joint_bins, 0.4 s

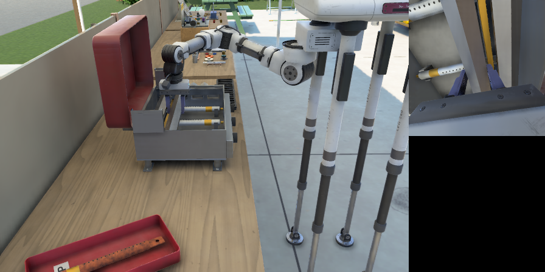R joints 40 105 -87 103 -75 89 -27, 726 108 141, 1 0 -100, 100 0 1, 44. Torso joints 583. Base. Camera 553 1380 674, 4 -89 -45, -100 -3 -3

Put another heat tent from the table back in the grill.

128 125 124 130 125 125 129 78 128 128 128 128
